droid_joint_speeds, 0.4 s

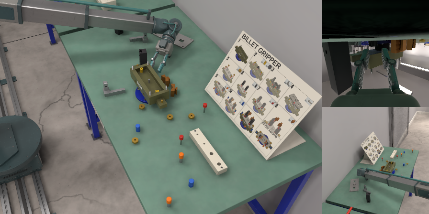R joints 21 78 254 277 -60 -112 -66, 792 -480 35, -72 -59 -38, 63 -77 0, 30. Torso joints 678. Base. Camera 265 -1537 1027, 32 61 -73, 89 -46 0

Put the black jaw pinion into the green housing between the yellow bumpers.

[0.05, -0.04, -0.010, -0.010, -0.02, 0.00, 0.02, 0.65, 0.000, 0.000, 0.000, 0.000]
